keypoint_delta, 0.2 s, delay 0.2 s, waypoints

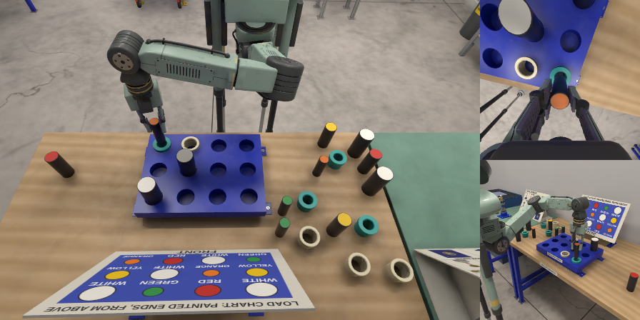R -237 605 512, 1 100 0, -96 1 -28, 29. Base. Camera 770, 3 84 54, 100 -3 0

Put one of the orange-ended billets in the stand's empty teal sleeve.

R498504499491500500509500504 B500500500
